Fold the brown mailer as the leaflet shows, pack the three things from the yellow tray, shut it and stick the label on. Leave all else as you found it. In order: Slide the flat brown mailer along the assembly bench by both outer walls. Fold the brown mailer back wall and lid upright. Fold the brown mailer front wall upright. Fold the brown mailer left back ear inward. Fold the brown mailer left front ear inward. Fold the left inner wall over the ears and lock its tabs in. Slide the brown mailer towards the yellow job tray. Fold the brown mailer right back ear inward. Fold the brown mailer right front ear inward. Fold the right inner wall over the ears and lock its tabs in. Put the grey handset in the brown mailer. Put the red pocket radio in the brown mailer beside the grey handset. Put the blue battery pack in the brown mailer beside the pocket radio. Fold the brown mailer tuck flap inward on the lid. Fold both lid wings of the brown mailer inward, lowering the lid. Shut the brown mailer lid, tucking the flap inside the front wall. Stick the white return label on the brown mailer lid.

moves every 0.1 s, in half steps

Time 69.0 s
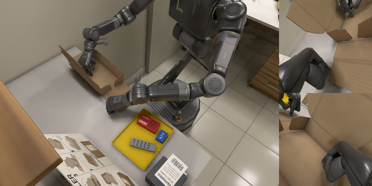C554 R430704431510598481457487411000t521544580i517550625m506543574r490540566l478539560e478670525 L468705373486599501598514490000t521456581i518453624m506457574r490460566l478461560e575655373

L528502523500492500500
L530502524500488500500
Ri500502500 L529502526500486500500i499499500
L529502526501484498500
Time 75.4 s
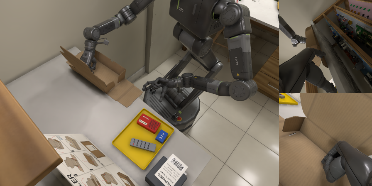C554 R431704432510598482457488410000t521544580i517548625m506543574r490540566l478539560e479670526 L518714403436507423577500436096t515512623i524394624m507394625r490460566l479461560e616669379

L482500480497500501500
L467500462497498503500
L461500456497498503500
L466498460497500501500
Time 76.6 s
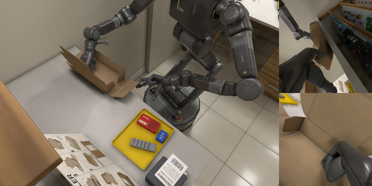C554 R431704432510598482457488410000t521544580i517548625m506543574r490540566l478539560e479670526 L507697395430512429571500430096t515512623i524394624m507394625r490460566l479461560e615656370

L453440523522518487500
Ri497515503 L450448524524518488500m498499500
L465470519518512492500
hold
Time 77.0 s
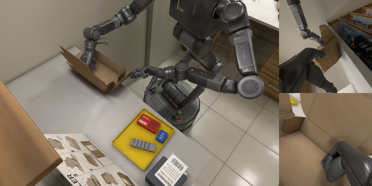C554 R431704432510598482457488410000t521544580i517548624m506543574r490540566l478539560e479670526 L498686400424529442562506422096t515512623i524394624m506394626r490460566l479461560e611649365

hold
hold
hold
Lm501498499
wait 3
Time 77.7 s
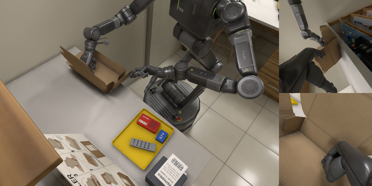C554 R431704432510598482457488410000t521544580i517548624m506543574r490540566l478539560e479670526 L498686401424530443562507422096t515512623i524394624m506394625r490460566l479461560e610649365

L490496509506488500500t500495501i500505501m500506500
L485490522513478499500t500489501i500511501m500512500
L483486530518472498500t500489501i500512501m500513500
L483486530520472499500t500487500i500512500m500512500
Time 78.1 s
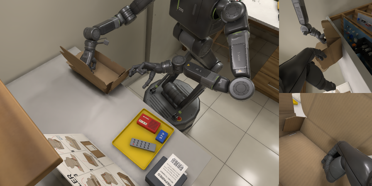C554 R431704432510598482457488410000t521544580i517548625m506543574r490540566l478539560e479670526 L496684405433536435573514433080t515502624i524406626m506407625r490460566l479461560e604654367

L478490526523484502500t500488500i500511500m500512500e459524513
L471492521526496503500t500487500i500511500m500512500
L468496518528502506500t500493500i500511500m500506500
L470498517529504509500t501490500i500503500m500503500r500500499l500500499
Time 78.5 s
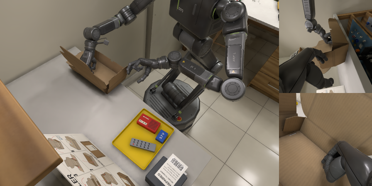C554 R431704432510598482457488410000t521544580i517548624m506543574r490540566l478539560e479670526 L491683410434546441574528439054t515489624i524420626m507419625r490460566l479461560e598658369

L468500516528506510500t502478497i499509499m500509498r500500497l501500498
L468500516529506509500t503465492i499515498m499516496l501500497
L468504516527506508500t502468491i499517497m499517496r500500497
L468506516526508510500t499515502i501496500m500494502r500500502l500500502
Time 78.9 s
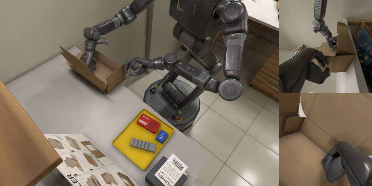C554 R431704432510598482457488410000t521544580i517548625m506543574r490540566l478539560e479670526 L485683414428552453569544443005t517455617i523435623m506436621r490460563l479461557e597661372

L468506516525508507500t498526506i501489502m501486505r500500502l500500502
L467506515526508505500m501482504
L469506514524510505500i500494501m500495501r500500501l500500501
L472510513521510506500i500496500m500501499e494516515
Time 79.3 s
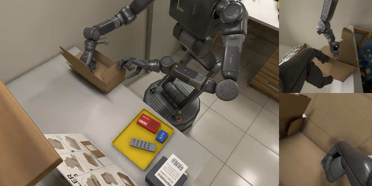C554 R431704432510598482457488410000t521544580i517548624m506543574r490540566l478539560e479670526 L480685418424555466564556447046t515483624i523424625m507419626r490460565l479461559e596665375

L475508510519508507500e494516515
L476508508518508504500i501495500e497516514
L476506508515510499500i501493501
L474506507511510493500i501492501
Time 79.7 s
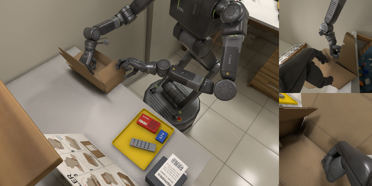C554 R431704432510598482457488410000t521544580i517548625m506543574r490540566l478539560e479670526 L475686420421557480559564451045t515484624i523426625m507422625r490460566l479461560e595668377

L474504507506508489500i502491501
L475502505500508483500
L477504504495510473500i502493500
L479508499492510465500
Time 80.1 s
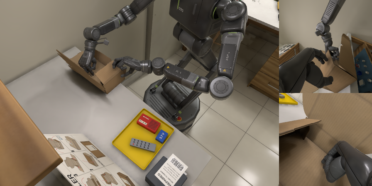C554 R431704432510598482457488410000t521544580i517548625m506543574r490540566l478539560e479670526 L471687422428568484564556447049t515484624i524419625m507422625r490460566l479461560e586659372

L482510496490510462500i501497500
L483510494492508463500
L488508493495504475500i500501500
Ri498515503 Li500502500
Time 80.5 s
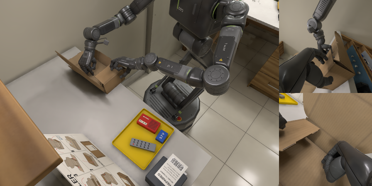C554 R431704432511598482457488410000t521544580i517548625m506543574r490540566l478539560e479670526 L469688421442580484571539441050t515484624i524416625m507422625r490460566l479461560e573639367

L499504497i500504501
Li500505501
L497504497499500497500i500507500
L495508496499502491500i500507500
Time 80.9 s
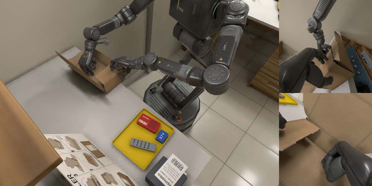C554 R431704432510598482457488410000t521544580i517548625m506543574r490540566l478539560e479670526 L469688421443581484571539441050t515484624i524417626m507422625r490460566l479461560e573638367

L491510495498504482500i499508499
L489514494496504477500i499509499
L488518491495502473500i500509499
L485528488494502466500i500510500
